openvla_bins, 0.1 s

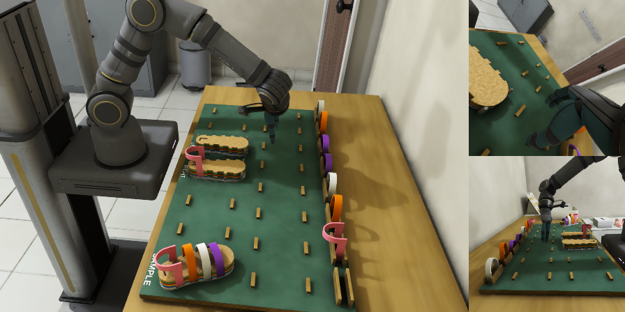R 105 -68 1026, 10 80 60, 11 -60 79, 64, tips 13 2 104, 17 78 105, 3 78 105. Base. Camera 650, 1 -79 -61

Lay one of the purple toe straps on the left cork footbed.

146 128 127 127 131 124 200 128 128 128 128 128 128 128 128 128 128 128 128
